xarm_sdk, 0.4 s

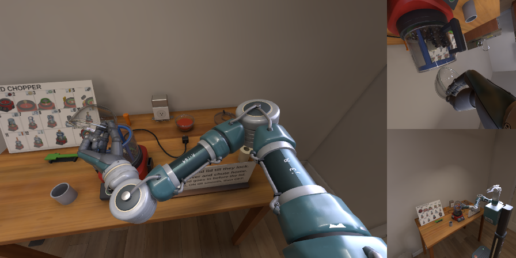R 474 168 291, 91 0 42, 18 91 -38, 0, tips 15 40 124, 23 52 125, 6 53 124, -10 43 56, -22 42 50. Base. Camera 137 -13 557, 74 -11 -67, -15 -99 0
arm.set_servo_cartesian([474.4, 167.6, 290.9, -41.9, 55.6, -47.4])
arm.set_gripper_position(0)
arm.move_thumb(14.6, 40.3, 123.9)
arm.move_index(22.6, 52.2, 124.7)
arm.move_middle(6.1, 53.0, 123.9)
arm.move_ring(-10.1, 43.3, 55.6)
arm.move_little(-22.2, 41.5, 50.5)
base.move(0.0, 0.0, 0.0)

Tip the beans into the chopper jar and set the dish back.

arm.set_servo_cartesian([504.6, 142.8, 314.1, -60.2, 79.4, -64.4])
arm.set_gripper_position(3)
arm.move_thumb(22.3, 86.2, 93.0)
arm.move_index(18.4, 30.5, 112.8)
arm.move_middle(4.0, 29.8, 107.9)
arm.move_ring(-10.2, 43.5, 55.5)
arm.move_little(-21.8, 41.5, 50.4)
base.move(0.0, 0.1, 0.0)
